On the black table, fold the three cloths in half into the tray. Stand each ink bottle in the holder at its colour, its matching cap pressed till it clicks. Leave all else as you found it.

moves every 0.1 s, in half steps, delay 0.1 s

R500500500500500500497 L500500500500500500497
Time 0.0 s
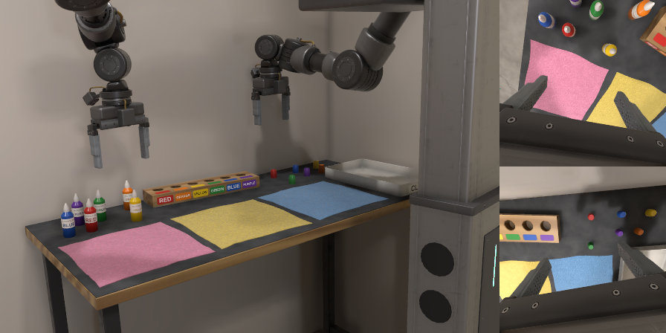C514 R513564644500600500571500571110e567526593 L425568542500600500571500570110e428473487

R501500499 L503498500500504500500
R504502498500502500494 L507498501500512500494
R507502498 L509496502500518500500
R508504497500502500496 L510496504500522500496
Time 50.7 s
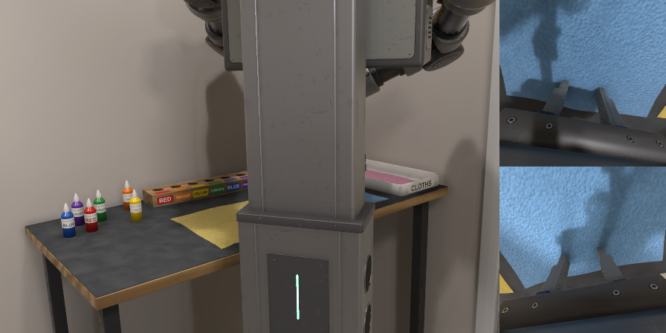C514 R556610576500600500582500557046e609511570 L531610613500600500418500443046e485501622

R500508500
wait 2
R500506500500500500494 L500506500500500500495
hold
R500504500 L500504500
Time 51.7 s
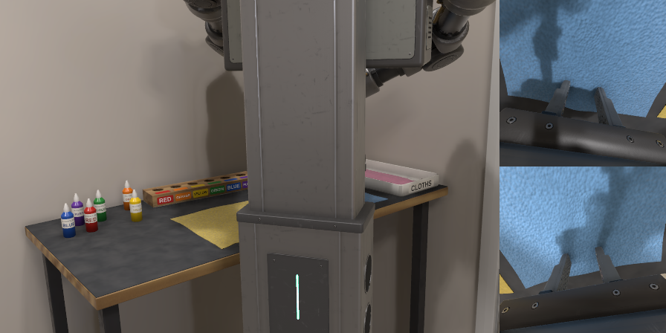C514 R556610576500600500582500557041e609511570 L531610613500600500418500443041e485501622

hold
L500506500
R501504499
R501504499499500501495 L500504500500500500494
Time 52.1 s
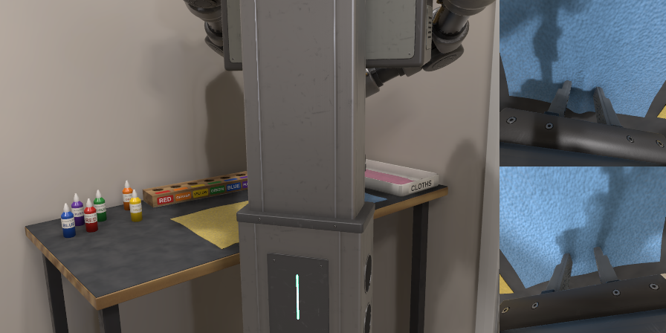C514 R556610576500600501582500557036e609511570 L531610612501600499418500443037e485501622

hold
R500506500
R500506500
R500506500500502500495 L500506500500500500495
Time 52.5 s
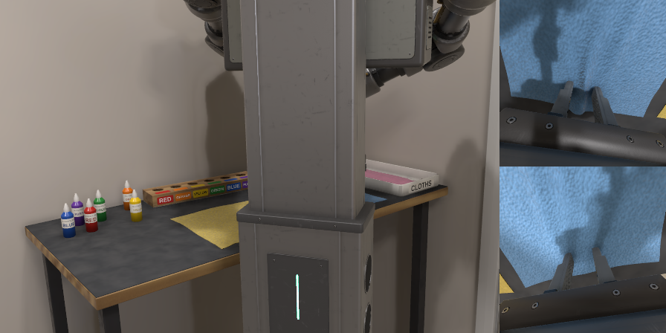C514 R556610576500600500582500557032e609511570 L531610612500600500418500443032e485501622

R500504500
hold
L501504501
R500506500500500500495 L501504501500500500495
hold
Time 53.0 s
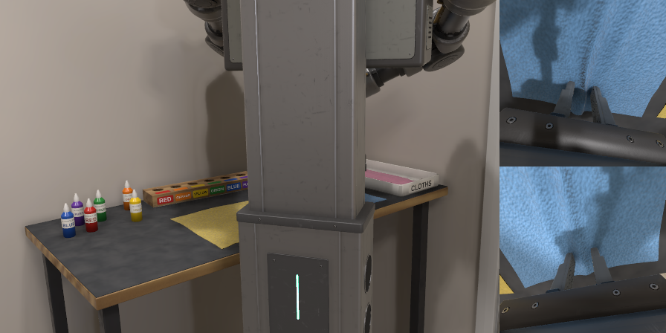C514 R556610576500600500582500557027e609511570 L531610612500600500418500443027e485501622

L500506500
R500504500
R500504500499500501494 L500504500500500500494
hold
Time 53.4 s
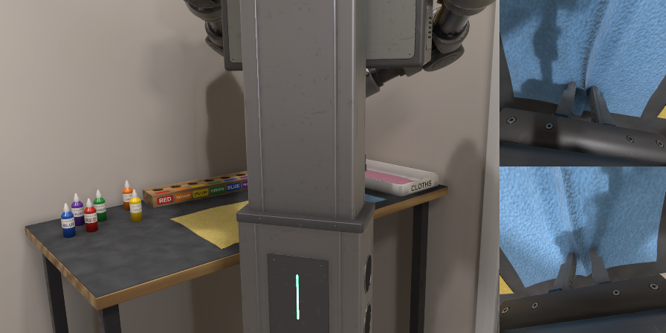C514 R556610576500600500582500557018e609511570 L531610612500600500418500443018e485501622

R500506500
L499506501
R500506500500500500496 L499506501500500500495
R500504500
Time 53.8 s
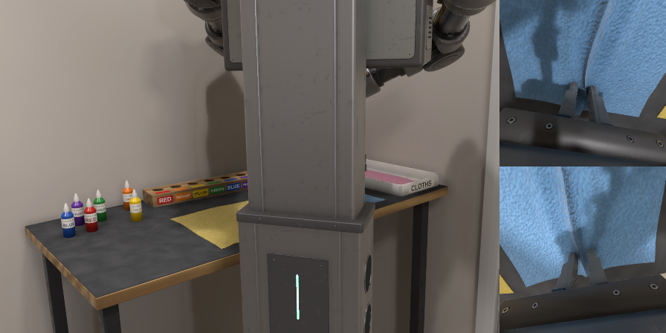C514 R556610577500600500582500557014e609511570 L531610612500600500417500444014e485501622

R499504499
R499506499
R499506499500500500495 L500504500500500500496
hold
R499504499 L497506500499500501497
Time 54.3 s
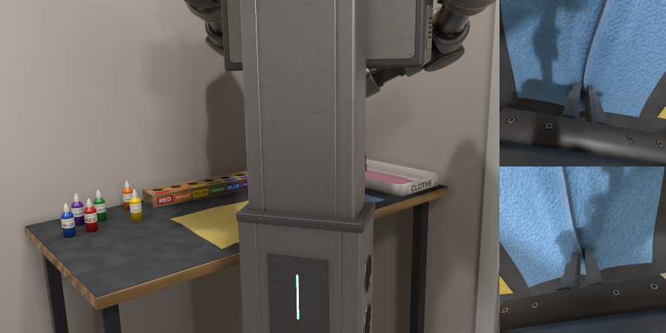C514 R556610577500600500582500557009e609511570 L532610613500600500417500444010e485501622

hold
R499504499499500501497 L497506500
R499506499
R500506500500500500504 L497504500500500500497
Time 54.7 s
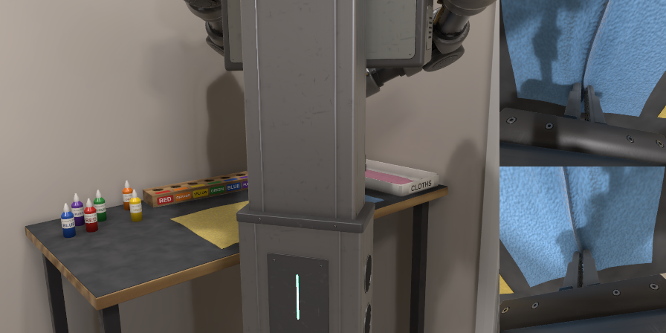C514 R556610576500600500582500557003e609511570 L532610613500600500417500444008e485501622

hold
R500504500500500500495 L497508500
hold
R501506501 L499506501
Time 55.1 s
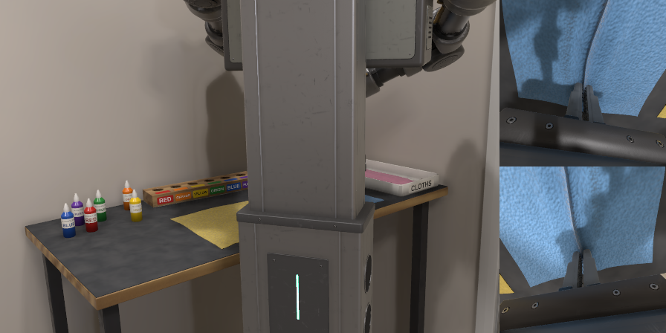C514 R556610576500600500582500557004e609511570 L532609612500600500417500444005e485501622

L499506501499500501490
hold
L496506502
hold
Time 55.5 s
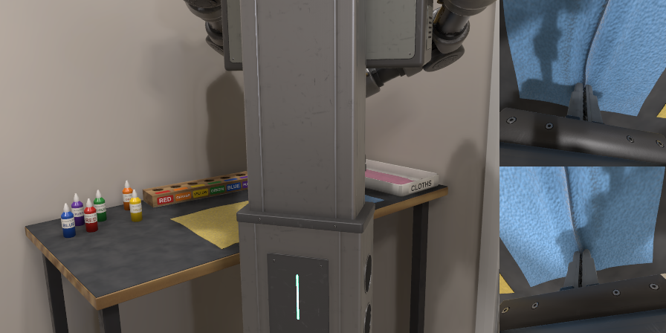C514 R556610576500600500582500557002e609511570 L532609612500600500417500444003e485501622

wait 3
R501500501 L496502502
R501494501 L496496502500498500500
R501486501 L496490502
R500480500 L497484500
